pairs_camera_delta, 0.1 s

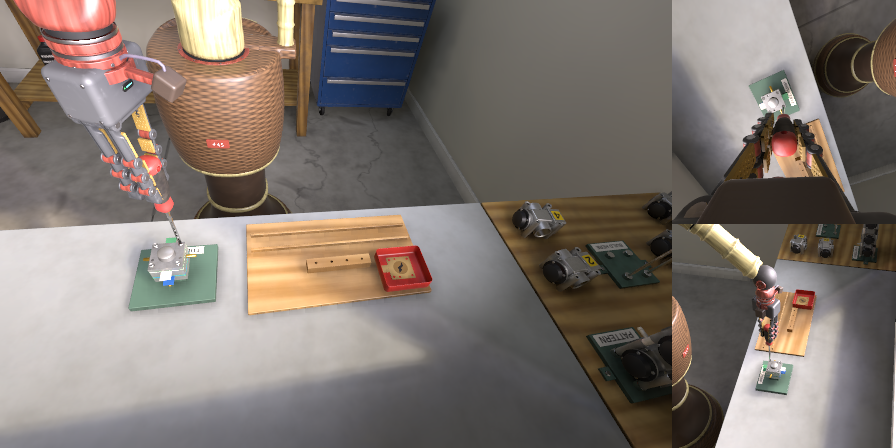R -274 -66 460, -13 61 78, 17 -76 63, 31. Camera 601, 13 -62 -77

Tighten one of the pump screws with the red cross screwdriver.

position x=+1 y=+0 z=+2 rotation rx=-4.1 ry=+19.5 rz=+24.4 grip=-9
